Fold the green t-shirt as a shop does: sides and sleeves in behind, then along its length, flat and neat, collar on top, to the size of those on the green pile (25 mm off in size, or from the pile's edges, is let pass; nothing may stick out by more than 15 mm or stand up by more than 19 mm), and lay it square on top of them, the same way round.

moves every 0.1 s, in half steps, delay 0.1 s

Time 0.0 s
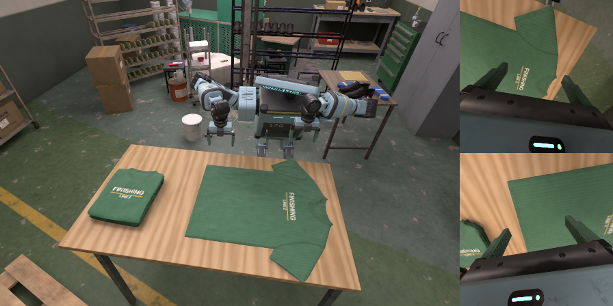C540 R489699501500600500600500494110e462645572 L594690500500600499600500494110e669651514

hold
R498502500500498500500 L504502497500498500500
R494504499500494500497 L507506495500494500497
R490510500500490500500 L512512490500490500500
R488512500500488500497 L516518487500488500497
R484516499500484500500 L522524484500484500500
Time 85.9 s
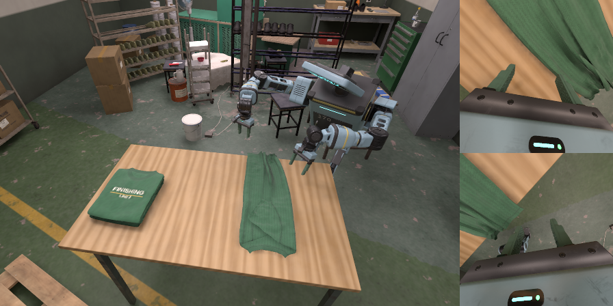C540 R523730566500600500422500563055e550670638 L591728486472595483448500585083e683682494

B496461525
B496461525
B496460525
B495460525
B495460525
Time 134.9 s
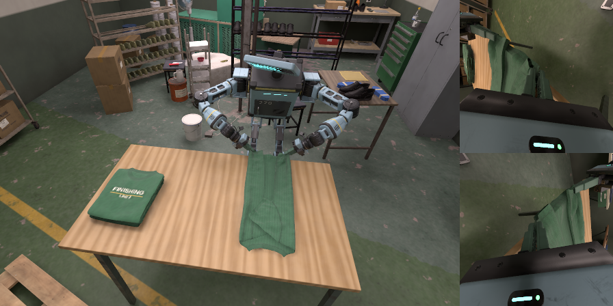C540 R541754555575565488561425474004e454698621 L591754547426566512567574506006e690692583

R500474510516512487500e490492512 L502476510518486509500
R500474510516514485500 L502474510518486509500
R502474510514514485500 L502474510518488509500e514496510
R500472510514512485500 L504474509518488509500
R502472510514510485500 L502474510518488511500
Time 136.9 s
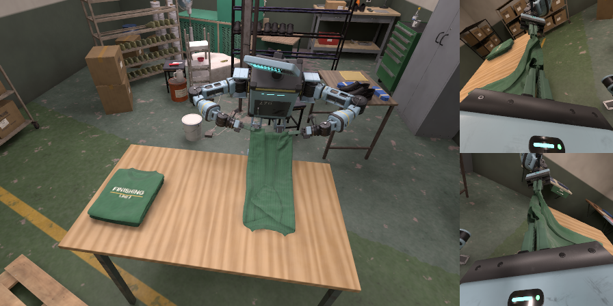C540 R543721569596520478495439421004e443699641 L594721561402521508519561577006e709695599

R505444526515504483500 L502446524520494511500
R505442526516504485500 L503442526520496509500
R503442526516504485500 L503442526520496509500
R505442526514504485500 L505442526518496509500
R505442528514502487500 L505442526516498509500
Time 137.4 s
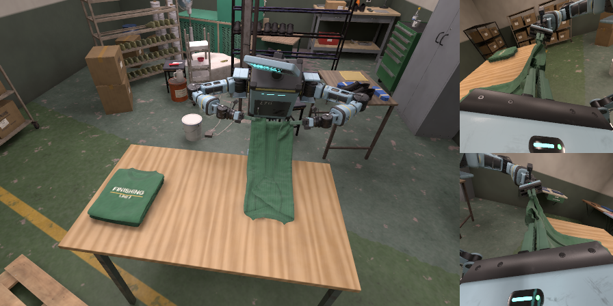C540 R544706576597509476483453414004e440697648 L595706568401510506510547588006e714693605

R505444528514502489500 L503442526516498507500e511484518
R502444524512502490500 L503446526515498505500e511480518
R502448524510502490500 L502448524513498506500e511484516
R504456522508500490500 L504456520511498506500e509490515
R503462518507500493500 L503462516509498504500
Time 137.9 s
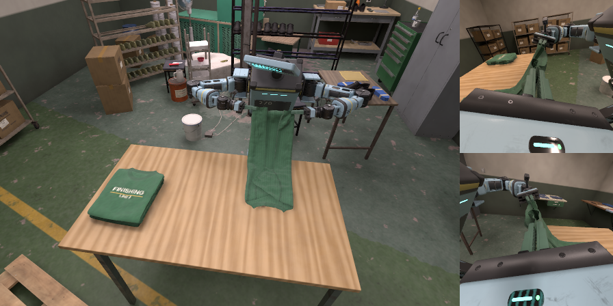C540 R545691583597502475477465409004e439693654 L595691575400503505506535593006e717689611

R502472512505500495500 L502470512507500503500
R501482508506500497500 L501482508507500503500
R501490504 L501490504
hold
hold
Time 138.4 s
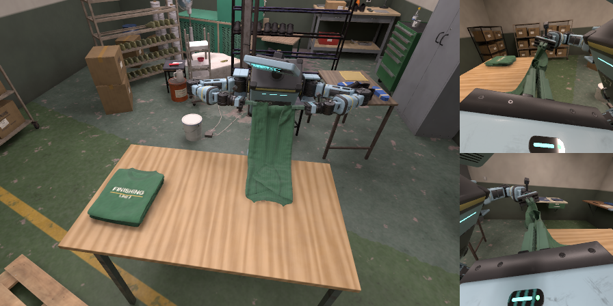C540 R545685586597500475476469408004e438691656 L596685578400501505505530595006e718687613

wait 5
L500500502
R501496504 L501496504
R501492508 L501492506
R502488510 L502488512
R502484514502500500500 L503484516502502500500
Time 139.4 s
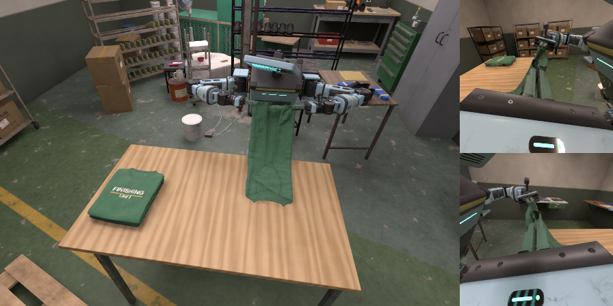C540 R545684586597500475476470408004e438691656 L596685578400501505505530595006e718687613

R503482516 L503480516
R503480518502500498500 L503480518
R503480518 L503480518502500502500
R503480518502498500500 L503480518
R503482516 L503480518502502502500
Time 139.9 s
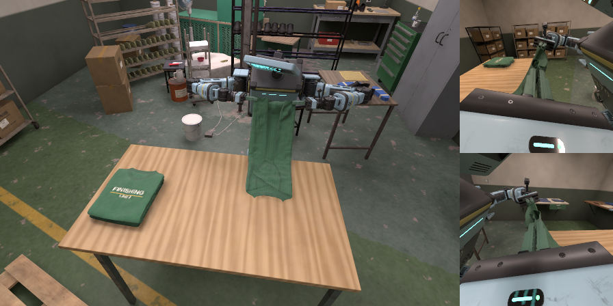C540 R546679591597500475476471407004e438690659 L597680583400501506505529595006e720686616

R501482516502500500500 L503482516
R500486512 L502486512
R501492508 L501490508502500500500
R501496504
hold
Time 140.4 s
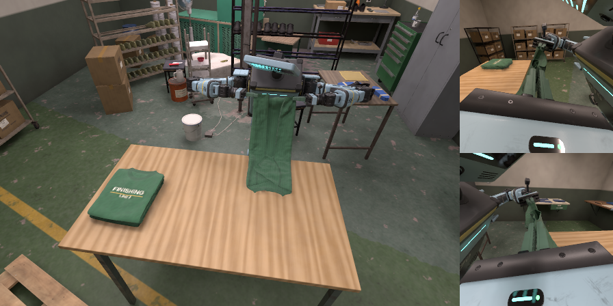C540 R546675594597500476477472407004e438689661 L597675587400500506506528596006e721685618

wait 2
B501500500
B508499500
B522499500
R499502494 B538499500
R500504488502498500500 B549499500
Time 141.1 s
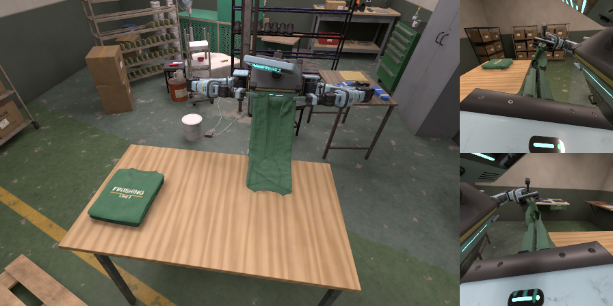C540 R546675592597500475476471407004e437689657 L597675584400500506506528596006e720685614

B555499500
B555499500
B549499500
B538499500
B524500500
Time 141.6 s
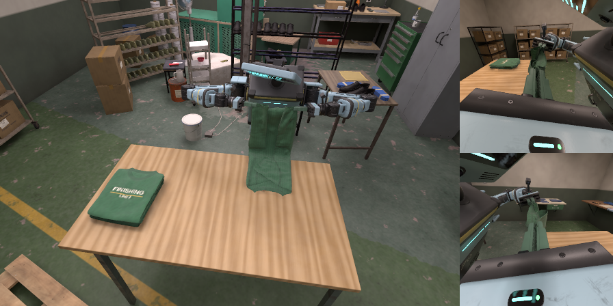C540 R541676562597500476477472407004e433689628 L592676554400500507506528596006e715685586

hold
hold
R501496508500502500500
hold
hold
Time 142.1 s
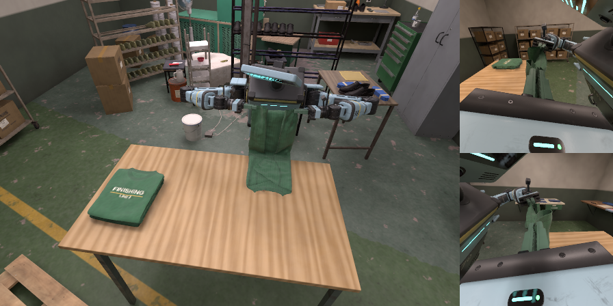C540 R541675557597500476477472407004e432689623 L592675549400500507506528596006e715685580

R500502498
hold
hold
hold
hold
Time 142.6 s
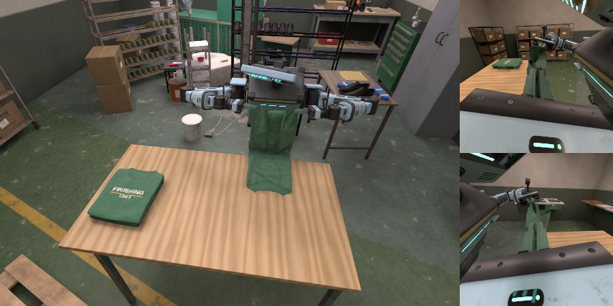C540 R541675557597500476477472407004e432689623 L592675549400500507506528596006e715685580

hold
hold
hold
hold
hold
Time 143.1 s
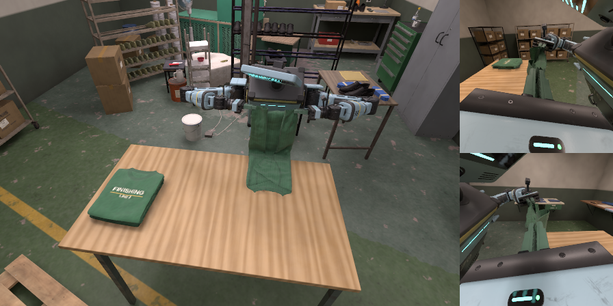C540 R541675556597500476477472407004e432689623 L592675549400500507506528596006e715685580

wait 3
R499504494504500499500 L499504494504500499500
R498506486506500499500 L498506486506500499500
R496510478508500499500 L496510478508500501500
R495514470511500496500 L497514472512500500500
R494520465515500495500 L496520464516500499500
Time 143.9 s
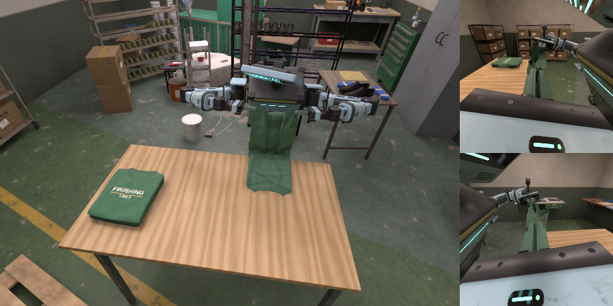C540 R540677554597500476477476406004e432689621 L591677546400500507506524597006e714685578

R493524459517500495500 L494524456518500499500
R492528453521500494500 L492528453522498498500
R493530448522500496500 L493532450522498498500
R493532450522500496500 L493534450522500498500
R491534451523500494500 L493534448524500498500e482502469
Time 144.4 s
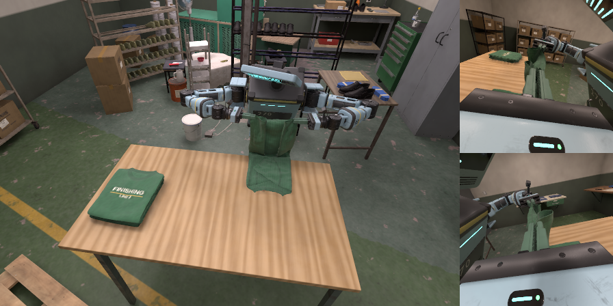C540 R538683542597500476476494403004e433691613 L589684534400500506506506600006e710686571

R491538451523500494500 L493536450524498498500e479504471
R491538451522500496500 L492538453522498498500e481506473
R494540452522500496500 L494540452522500498500e479506471
R494540452522502498500 L494542452522500496500e474504468
R492542455520502498500e511502472 L494544454519498495500
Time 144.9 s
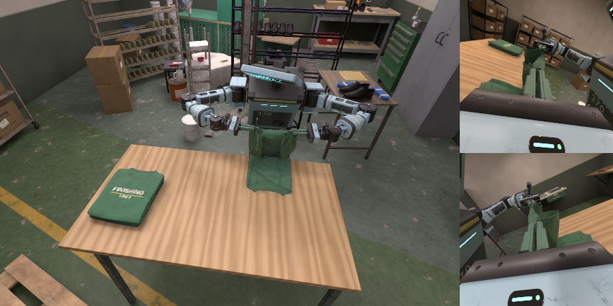C540 R536694528597501477477515404004e436694604 L587694521400500506506485599006e704688563

R492542457520500500500 L492542457519498495500
R492544457523500502500 L492544457521500492500
R494548456523502502500 L494548456521500490500
R495546458523502502500 L495546458521498490500
R493546461523502502500 L495544460523496490500
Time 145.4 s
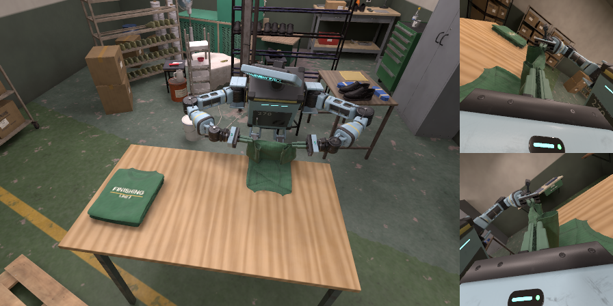C540 R534706516597506477476535409004e440695595 L585706508400506507504466594006e697689555

R493544463523504502500 L496544464523496490500
R494542465525502502500 L494542467521498490500
R496540468525502504500 L494540469521498490500
R497538470523502504500 L494538469523498490500
R495536470523502504500e518490474 L497538470522498488500
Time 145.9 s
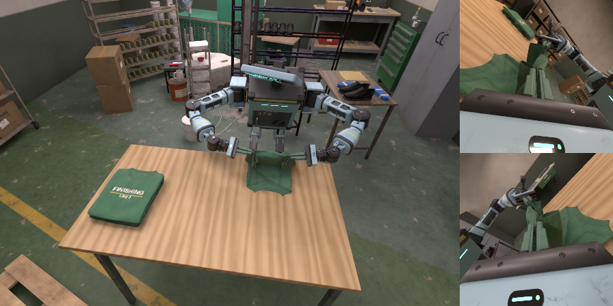C540 R533718506596513477474554420004e445696587 L584718498401513507498447585006e689690549

R495536472523502506500 L497536472520498488500
R497534474523502506500 L495536474520498488500
R496534476523502506500 L496536476520498488500e466492480
R496534476523502506500 L498534478520498486500
R496532478523502506500 L498530478520496486500
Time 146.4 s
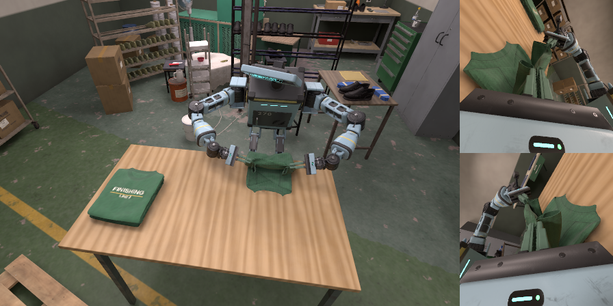C540 R532728499595523479469568434004e450695579 L583728491403523509491432572006e681689543

R498530478524504508500 L496530478520496486500
R498530480524504508500 L496530480520496486500
R497530482522504508500 L497528482520494486500
R497528484521506506500 L499528482520494486500
R497526484521506506500 L497526484520494486500
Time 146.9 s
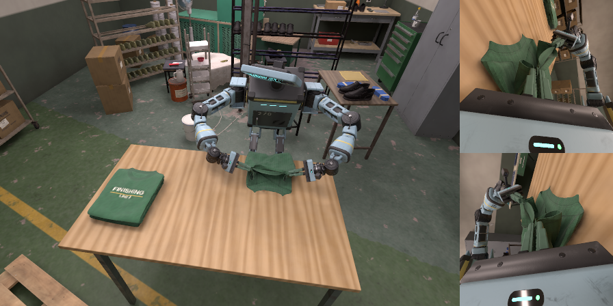C540 R531737493593534483462579451004e457694573 L582736485406533510478421557006e672688539

R497526484524506508500 L498526486518494487500
R500526486524508508500 L497526484518492487500
R500526486522508508500 L498526486518492487500e476508490
R498524486520508509500 L498524488518492485500e478510490
R498522488520508509500 L500522488518492485500e481508493
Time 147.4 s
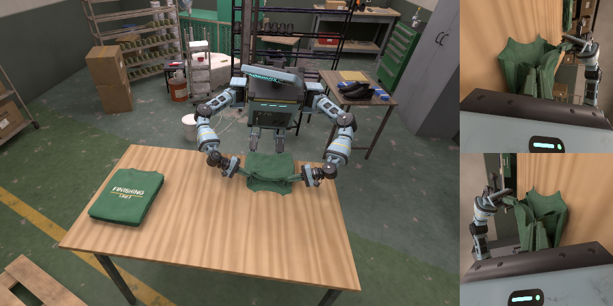C540 R530743489589542485455584470004e462693567 L581743481410542511466416543006e665689536

R498522488522508508500 L498522488518490487500e478508492
R498522488522510508500 L498522488518490487500e479508494
R498520490519510507500 L498520490516492487500e483510497
R499516494518508507500 L499516492514492487500e487508498
R499512496513506506500 L499512494510492490500e489500498
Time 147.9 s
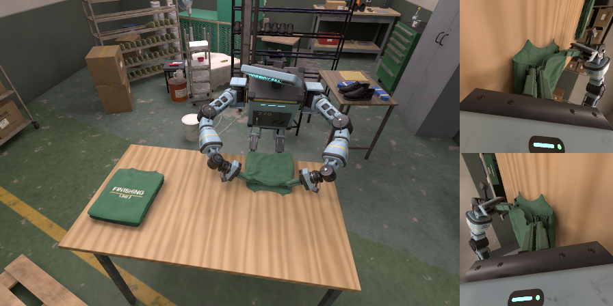C540 R530749486584552486447584491004e468692563 L581749478415551512452416525005e659692534

R501510496511506506500 L499510496509494492500
R499508496509506504500 L502506498507496493500
R500504498505504503500 L500504498505496495500
hold
R500502500
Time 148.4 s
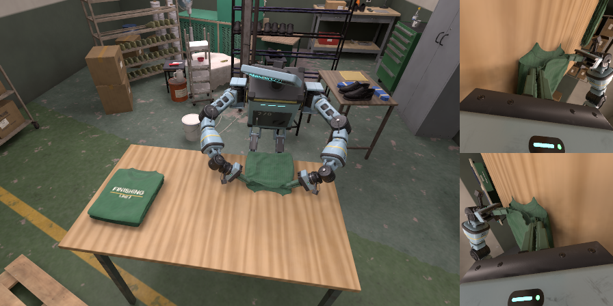C540 R530752485581557487442582503004e470691562 L581752477419557512444418514005e657692534

R500502500502500500500
hold
hold
hold
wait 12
R502496498500500500510e504492499 L500498500500500500510
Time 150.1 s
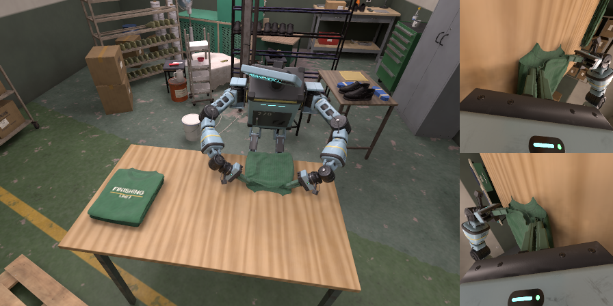C540 R530752485581557488442582504004e471691561 L581752477419557512444418514005e657692534

R502492498500500500518e504492497 L498494500500500500517
R502490500e500492500 L498492500
R502492502e500492500 L498492500
hold
hold
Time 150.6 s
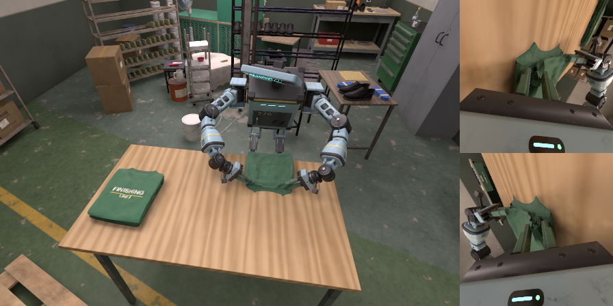C540 R530750484581558488442582504022e471689561 L580750477419557512444418514022e657690534

R494500501 L506502499
R490500500 L512500498
R486498500 L516500497
R482500503 L518500497
R478498504e485508509 L520500496
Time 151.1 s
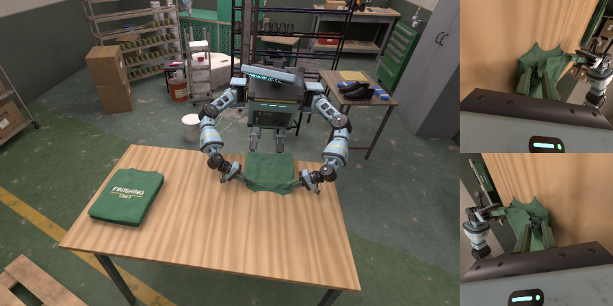C540 R528750485581558488442582504022e470689562 L583750476419557512444418514022e658691534

R478500504e485512509 L522498498
R478500504 L522498498
R478498504 L524498496
R476500504 L524500496
R474498505500500500505 L524498496500500500505
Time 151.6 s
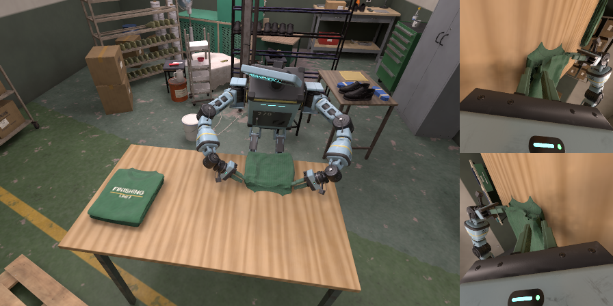C540 R522750486581558488442582504022e467691564 L589750475419557512444418514022e661691535

R472484505 L526484495
R472470505500500500508 L530472495500500500505
R472468505 L530468497
R476472504 L526472497
R486484502 L514484498
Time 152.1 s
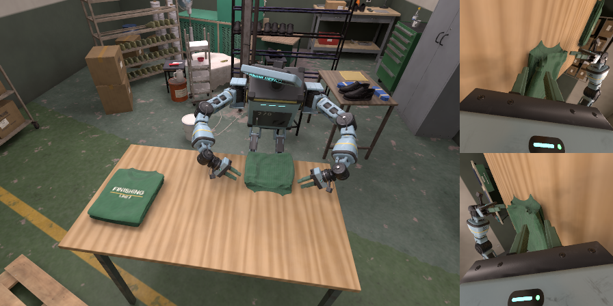C540 R514744487581558488442582504032e463688567 L596744474419557512444418514033e665688536

hold
hold
hold
R501498504494496501500 L501498504496504501500
R500498510490492502503 L504496509490508502503
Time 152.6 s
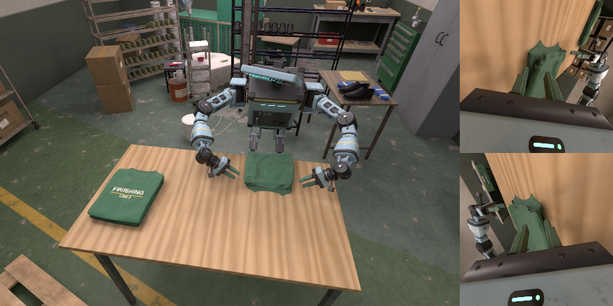C540 R513743487581558488442582503032e463687567 L597743474419557512444418514033e666687536

R499496516484488503500 L505496515484512501500
R500496520478486504500 L506496521478514502504
R498496525476484504500 L509494525476516504500
R499496527474482505504 L509494525476518504500
R498494525474482505500 L506494523474518503500
